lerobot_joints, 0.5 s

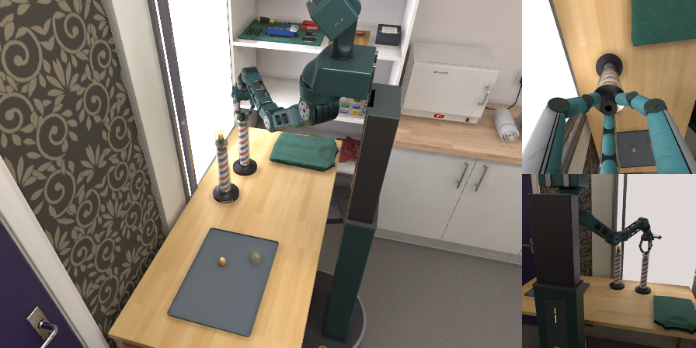R joints 47 48 70 7 -78 171, 499 -426 337, 1 0 -100, -81 59 -1, 27, tips 0 -23 152, 18 10 152, -19 11 152. Torso joints 790. Base. Camera -56 1059 1271, 23 -73 -64, -96 -29 -1
{"j1.pos": 46.7, "j2.pos": 48.4, "j3.pos": 69.8, "j4.pos": 6.9, "j5.pos": -78.4, "j6.pos": 170.6, "grip.pos": 18, "thumb_x.pos": 0.0, "thumb_y.pos": -22.8, "thumb_z.pos": 152.0, "index_x.pos": 17.7, "index_y.pos": 10.2, "index_z.pos": 152.1, "middle_x.pos": -19.0, "middle_y.pos": 11.0, "middle_z.pos": 152.3, "t1.pos": 790.0, "forward.pos": 0.0, "left.pos": 0.0, "turn_left.pos": 0.0}

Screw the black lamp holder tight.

{"j1.pos": 50.8, "j2.pos": 53.6, "j3.pos": 58.7, "j4.pos": 30.9, "j5.pos": -86.1, "j6.pos": 131.9, "grip.pos": 21, "thumb_x.pos": 0.0, "thumb_y.pos": -23.6, "thumb_z.pos": 152.1, "index_x.pos": 20.3, "index_y.pos": 11.6, "index_z.pos": 152.2, "middle_x.pos": -20.9, "middle_y.pos": 12.5, "middle_z.pos": 152.2, "t1.pos": 790.0, "forward.pos": 0.1, "left.pos": 0.0, "turn_left.pos": 0.0}
